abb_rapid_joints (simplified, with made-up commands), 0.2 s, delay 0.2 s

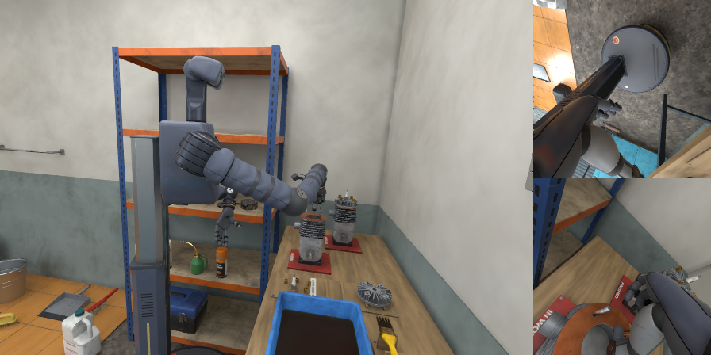R joints 62 -1 -60 68 57 -68 -15, 579 139 242, 5 -4 -100, 35 94 -2, 25, tips 17 19 107, 17 75 108, 6 44 74, -10 41 66, -22 39 59. L joints -39 14 9 136 54 -102 136, 199 150 119, 26 -88 -40, 57 -20 80, 96, tips 15 12 123, 21 -106 124, 4 -106 125, -13 -107 122, -28 -104 102. Torso joints 827. Base. Camera 116 -969 602, 20 96 -18, 98 -19 5
T_ROB_R: MoveAbsJ [61.9,-1.2,-60.4,67.6,56.8,-67.9,-14.8], v10, fine, tool0;
T_ROB_R: g_MoveTo 25.1;
T_ROB_R: Set_thumb [16.5,19.0,106.7];
T_ROB_R: Set_index [16.6,74.5,107.8];
T_ROB_R: Set_middle [6.3,43.7,74.1];
T_ROB_R: Set_ring [-9.9,40.7,65.6];
T_ROB_R: Set_little [-21.6,39.5,59.0];
T_ROB_L: MoveAbsJ [-38.6,14.0,9.1,135.8,53.8,-101.8,135.9], v10, fine, tool0;
T_ROB_L: g_MoveTo 96.0;
T_ROB_L: Set_thumb [15.1,12.0,123.1];
T_ROB_L: Set_index [21.1,-105.7,124.2];
T_ROB_L: Set_middle [4.0,-106.2,125.3];
T_ROB_L: Set_ring [-12.5,-106.9,121.6];
T_ROB_L: Set_little [-28.1,-104.4,102.2];
Set_torso [826.7];
Set_base [0.0,0.0,0.0];

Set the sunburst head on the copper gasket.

T_ROB_R: MoveAbsJ [65.7,1.5,-57.4,74.5,59.2,-75.2,-11.3], v200, fine, tool0;
T_ROB_R: g_MoveTo 25.2;
T_ROB_R: Set_thumb [16.6,19.0,106.7];
T_ROB_R: Set_index [16.3,75.3,107.3];
T_ROB_R: Set_middle [6.3,43.8,74.6];
T_ROB_R: Set_ring [-9.9,40.7,65.2];
T_ROB_R: Set_little [-21.4,39.5,59.1];
